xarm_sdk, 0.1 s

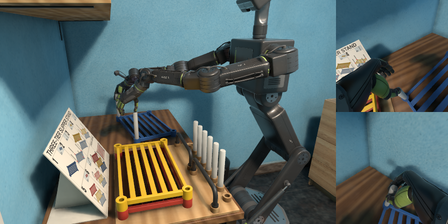R 718 -477 158, 41 6 -91, 23 -97 4, 13, tips 16 30 124, 21 57 125, 4 60 126, -13 52 121, -27 54 109. L 666 -105 200, -3 -30 -95, -100 7 1, 46, tips 13 -16 125, 21 -77 125, 4 -77 126, -13 -78 122, -27 -80 110. Base. Camera 736 1049 591, -22 -92 -34, -97 24 -2
right.set_servo_cartesian([718.3, -476.9, 157.5, 177.6, -24.6, 14.3])
right.set_gripper_position(117)
right.move_thumb(15.9, 30.1, 124.2)
right.move_index(20.8, 56.6, 125.1)
right.move_middle(4.0, 60.1, 125.8)
right.move_ring(-12.6, 51.6, 121.2)
right.move_little(-27.2, 54.4, 109.5)
left.set_servo_cartesian([665.6, -105.0, 200.4, 179.1, -17.5, -93.6])
left.set_gripper_position(406)
left.move_thumb(12.7, -16.2, 124.8)
left.move_index(21.0, -77.1, 125.4)
left.move_middle(4.4, -77.0, 125.7)
left.move_ring(-12.6, -77.6, 121.7)
left.move_little(-27.2, -79.7, 109.6)
base.move(0.0, 0.0, 0.0)

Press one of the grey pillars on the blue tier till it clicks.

right.set_servo_cartesian([718.3, -476.8, 158.2, 177.5, -25.0, 14.3])
right.set_gripper_position(0)
right.move_thumb(15.8, 41.4, 121.3)
right.move_index(21.1, 52.4, 124.0)
right.move_middle(4.6, 52.9, 122.8)
right.move_ring(-12.6, 51.5, 121.2)
right.move_little(-27.1, 54.4, 109.5)
left.set_servo_cartesian([666.4, -104.0, 210.6, 179.8, -17.5, -93.8])
left.set_gripper_position(404)
left.move_thumb(12.7, -16.2, 123.8)
left.move_index(20.9, -77.9, 125.1)
left.move_middle(4.5, -76.9, 125.7)
left.move_ring(-12.6, -77.8, 121.7)
left.move_little(-27.1, -79.7, 109.6)
base.move(0.1, 0.0, 0.0)
